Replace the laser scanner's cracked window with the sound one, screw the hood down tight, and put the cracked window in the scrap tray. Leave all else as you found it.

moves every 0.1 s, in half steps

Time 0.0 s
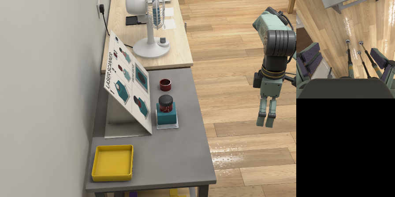C540 R581680432500600500526500596120e604649514

hold
B504500500
B515502500
B530503500
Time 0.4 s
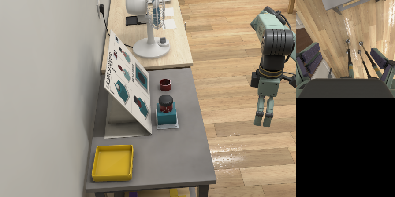C540 R577679432500600500526500596120e601649514

B544505500
B553506500
B557506499
B556506499
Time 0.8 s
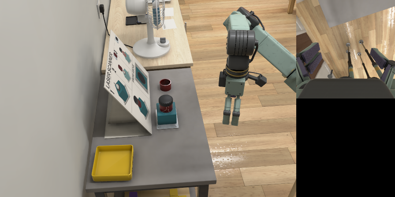C540 R553680436500600500527500596120e580649518

B553505500
B545505500
B533504500
B519502500
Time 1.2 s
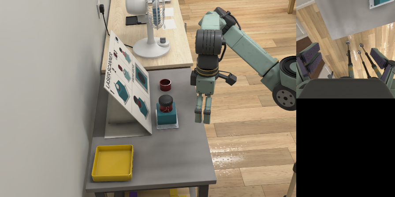C540 R535680439500600500527500596120e560649521

hold
hold
hold
hold
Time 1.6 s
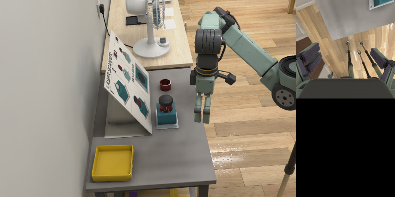C540 R535680439500600500527500596120e559649521

hold
hold
R496502508500538500460
R491508516500574500460e526484514
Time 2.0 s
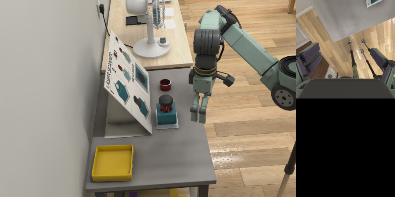C540 R534680441500600500545500589119e560647522

R488510525500588500460e524492518
R482512531500588500461e517506522
R480514535500588500500e518506524
R480516535500588500500e517508522
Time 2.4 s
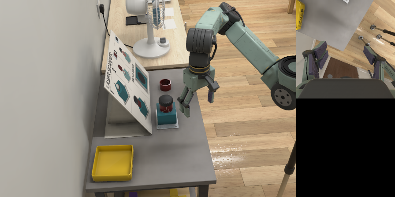C540 R531683448500600500591500542088e564647526

R482514534500586500500e518506519
R480514535500588500500e525500519
R480514535501588502500e518506519
R482514534501586502500e517506518
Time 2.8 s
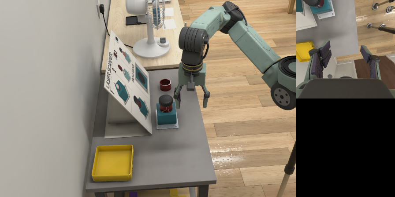C540 R526686455500600500597500476078e569648531

R482514534500586500500e514510517
R480514535500588500500e516506516
R480514535500588500500e511512517
R482514534500588500500e519500514
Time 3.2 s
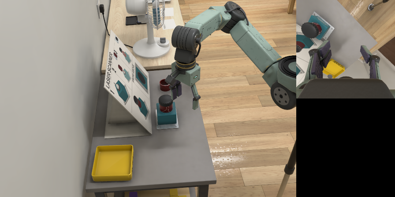C540 R522689463500600500560500420078e572650534

R482514534500586500500e513506513
R482514534501586502500e513506513
R480514535501586502500e514502510
R480514535500588500500e511506509
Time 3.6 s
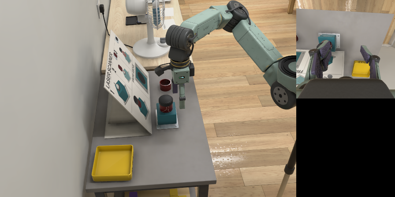C540 R518692470500600500498500400078e575651537

R480514535500590500500e516502509
R480514535500590500500e509510511
R482512534500588500500e508506509
R482514534500588500500e508506509
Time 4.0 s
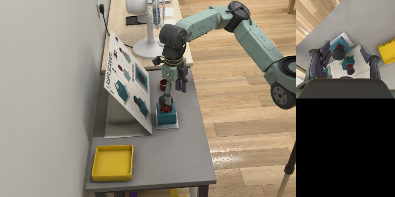C540 R513696478500600499435500424078e577652539

R482514534501586502500e506508508
R480514535501586502500e511498505
R480514535500588500500e506506506
R482514534500588500500e503512508
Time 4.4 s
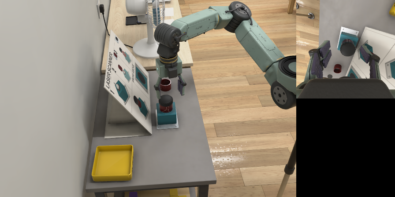C540 R509699486500600500402500481078e579654541

R482514531500586500500e508496502
R484512530500588500500e512486499
R488508522500586500500e502504503
R489506517500582500500e501502502
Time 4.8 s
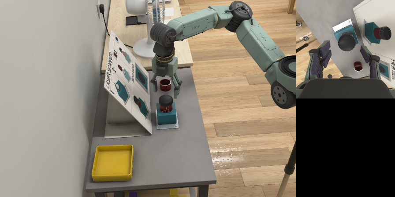C540 R506701491500600499411501545078e580653541

R494504509501550502500e503494498
R499500503501518502500e502496499
R502500499500502500500
hold
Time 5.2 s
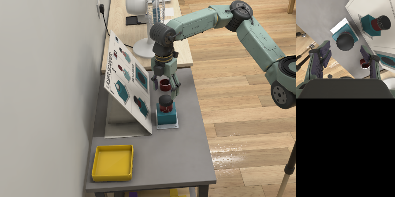C540 R505701492500600500419500559078e580653541

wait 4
R502500499
hold
hold
hold
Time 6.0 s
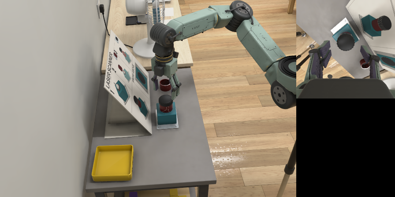C540 R506701492500600500419500558078e581653541

R498516501
R498532501
R499540498500502500500
R499538498
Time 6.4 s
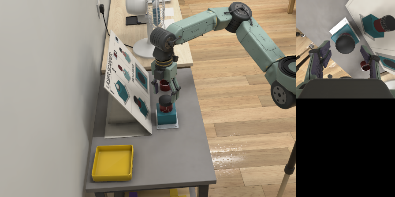C540 R505707492500600500419500559078e580655542

R499530498
R497520499500502500469
R499512498
hold
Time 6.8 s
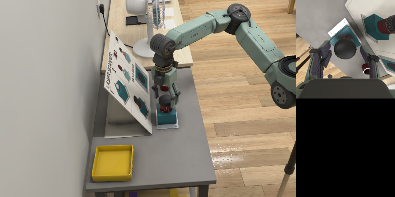C540 R505712492500600500420500560073e579657543

R501502502
hold
hold
hold
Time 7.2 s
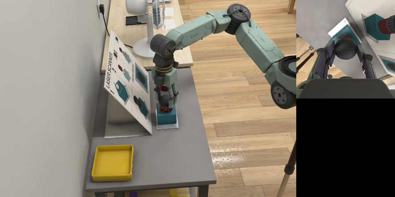C540 R505712492500600500420500560056e580657543

hold
hold
R498500501500458500500
R498500501500418500500
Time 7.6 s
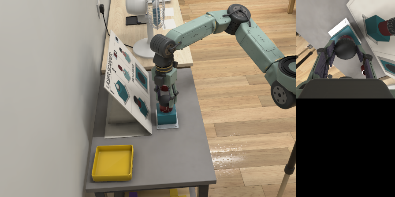C540 R505712492500600500413500549055e579658543

R498500501500398500500
R498500501500392500500e487540509
R498500501501390502500
R498500501501390502500
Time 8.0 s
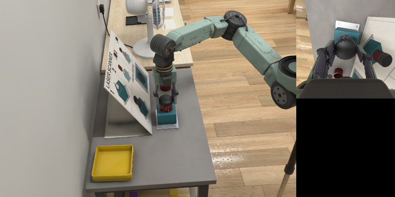C540 R506712492500600500404500473055e577666545

R498500501501388502500
R497500502500388500500e498506501
R497500502500388500500
R496500501501390502500e502494499
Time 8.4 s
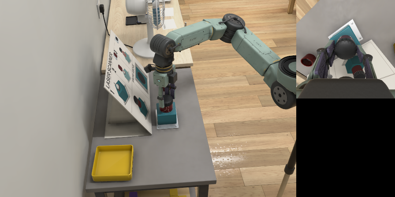C540 R506712492501600500455500411055e576669545

R496500501499388503500e504492499
R496500501499390503500
R496500501499390503500e503498501
R497500499498390501500
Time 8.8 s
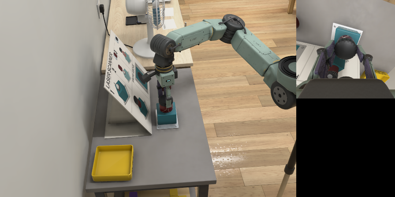C540 R506712492500600500537500407055e576668545

R497500499498390501500e498506501
R496500498498390501500e502492499
R496500498500388500500
R496500498500388500500e500500500
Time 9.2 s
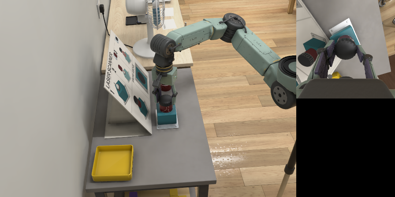C540 R506712492500600501594500465055e576668545

R497500499498390501500e506494501
R499500498498390501500
R498500497500390500500e494506499
R498500497500390500500e499496498
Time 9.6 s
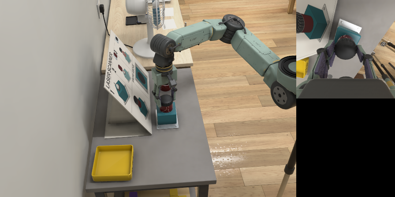C540 R505712492500600500589500546055e576669545

R499500498500390500500
R499500498500390500500e502494499
R499500498500390500500
R499500498500392500500e493514500
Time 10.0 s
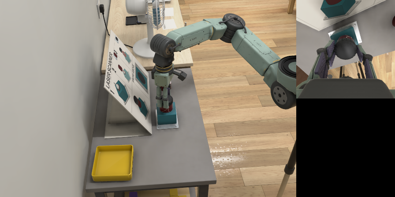C540 R505712492500600500525500597055e576669545

R500500500500390500500
R500500500500398500500
R500500500500438500500
R500500500500478500500
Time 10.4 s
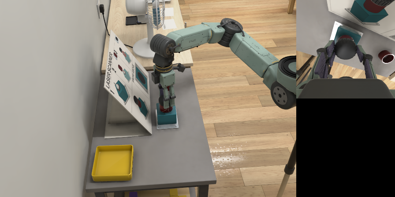C540 R505712492500600500459500591055e574673546

hold
hold
R500500500500506500510
R500500500500518500500
